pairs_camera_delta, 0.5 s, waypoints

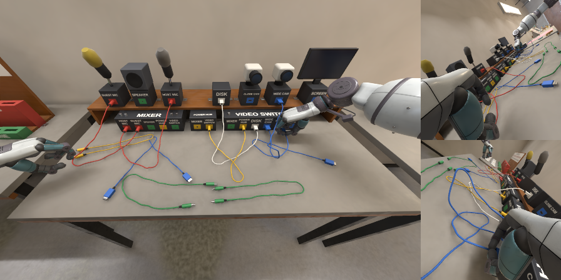R 345 -28 661, -6 65 76, -98 -16 7, 0, tips 24 46 134, 28 66 136, 9 54 87. L -510 78 507, 39 39 83, -68 73 -2, 9, tips 24 -37 133, 26 -79 136, 8 -54 93. Base. Head 0 45. Camera 480, 0 -71 -71

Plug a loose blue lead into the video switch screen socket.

R: position x=+0 y=+0 z=+0 thumb thumb_x=+1 thumb_y=+4 thumb_z=-2 index index_x=+1 index_y=-4 index_z=-2 middle middle_x=+0 middle_y=+0 middle_z=+0 | L: position x=+0 y=+0 z=+0 thumb thumb_x=+0 thumb_y=+0 thumb_z=+0 index index_x=+0 index_y=+0 index_z=+0 middle middle_x=+0 middle_y=+0 middle_z=-1 | base forward=+0 left=+0 turn_left=+0.0
